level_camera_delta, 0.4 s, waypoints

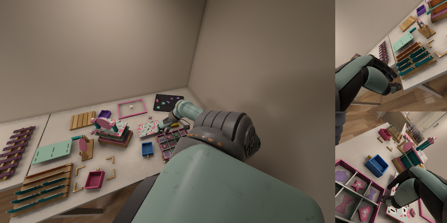R 7 556 336, 0 100 0, -98 0 -17, 9, tips 12 24 104, 13 55 105, 6 37 62. L -467 442 -76, 0 100 0, 59 0 -80, 14, tips 13 -26 105, 17 -52 106, 3 -52 106. Base. Head -59 46. Camera 638, 4 75 67, 100 -5 0

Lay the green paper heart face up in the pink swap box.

R474500643501536500501t500500500i500500500m500500500 L500500501500500500501t500500500i500499500 B500500500 E500500
